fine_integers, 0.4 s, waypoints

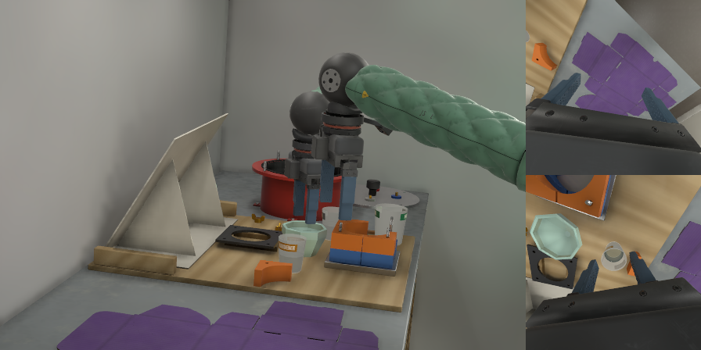R 794 -115 133, 0 1 -100, -15 99 1, 56. L 824 198 234, 0 0 -100, 0 100 0, 110. Base. Camera 1236 1571 576, -20 -96 -21, -98 19 7
79378,-11458,13326,2322,-31304,-97,5631,82383,19803,23378,2,-31401,-27,11000,0,0,0

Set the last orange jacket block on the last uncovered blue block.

86515,-6654,10867,5872,-30916,-65,5631,82438,19887,23317,3,-31404,-21,11000,3,3,1
